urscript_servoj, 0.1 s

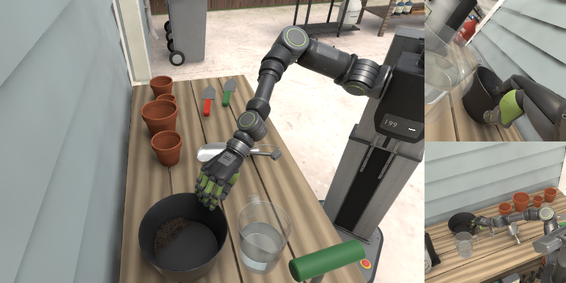R joints 144 60 14 94 46 16 -104, 619 -337 984, 39 -4 -92, 92 -8 39, 42, tips 16 21 113, 25 79 114, 7 79 114, -11 80 111, -28 80 98. Torso joints 770. Camera 986 -88 1558, -62 -44 -65, -57 82 -2
servoj([2.5182, 1.0506, 0.2467, 1.6442, 0.8061, 0.2748, -1.8192])
rq_move(128)
set_thumb([0.016, 0.021, 0.113])
set_index([0.025, 0.079, 0.114])
set_middle([0.007, 0.079, 0.114])
set_ring([-0.011, 0.080, 0.111])
set_little([-0.028, 0.080, 0.098])
set_torso([0.770])

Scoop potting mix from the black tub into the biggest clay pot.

servoj([2.7401, 0.9757, 0.0290, 1.7186, 0.9689, 0.1973, -1.9092])
set_little([-0.028, 0.081, 0.098])
